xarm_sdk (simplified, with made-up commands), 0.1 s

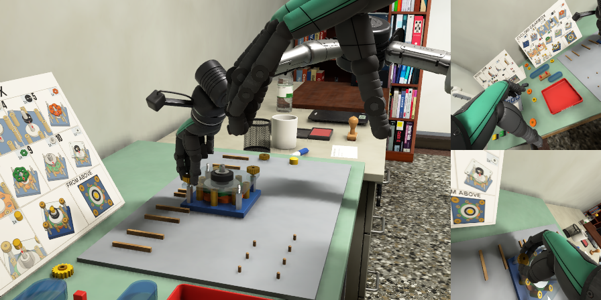R 670 -177 77, 0 0 -100, 56 -83 0, 18, tips 13 30 124, 24 63 125, 6 62 124, -10 40 61, -21 40 55. L 423 293 307, 0 0 -100, -100 0 0, 96, tips 15 12 123, 21 -106 124, 4 -106 125, -13 -107 122, -28 -104 102. Base. Camera 401 732 408, 21 -94 -28, -98 -22 1
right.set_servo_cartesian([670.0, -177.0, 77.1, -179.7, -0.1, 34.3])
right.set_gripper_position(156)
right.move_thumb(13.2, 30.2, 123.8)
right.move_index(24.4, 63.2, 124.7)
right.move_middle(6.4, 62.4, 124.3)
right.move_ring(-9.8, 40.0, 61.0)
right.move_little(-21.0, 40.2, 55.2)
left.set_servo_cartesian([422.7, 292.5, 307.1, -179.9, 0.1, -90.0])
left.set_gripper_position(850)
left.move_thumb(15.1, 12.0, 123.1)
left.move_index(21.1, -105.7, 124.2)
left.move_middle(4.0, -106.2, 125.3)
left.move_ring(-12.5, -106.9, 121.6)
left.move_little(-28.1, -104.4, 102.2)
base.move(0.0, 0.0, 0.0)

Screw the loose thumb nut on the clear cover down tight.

right.set_servo_cartesian([670.3, -176.9, 77.6, -179.7, -0.1, 7.3])
right.set_gripper_position(42)
right.move_thumb(14.2, 30.2, 123.8)
right.move_index(24.4, 64.1, 124.7)
right.move_middle(5.4, 63.4, 124.3)
right.move_ring(-9.8, 40.0, 62.7)
right.move_little(-21.0, 39.1, 56.2)
left.set_servo_cartesian([423.0, 292.4, 307.0, -180.0, 0.0, -90.0])
base.move(0.1, 0.0, 0.0)
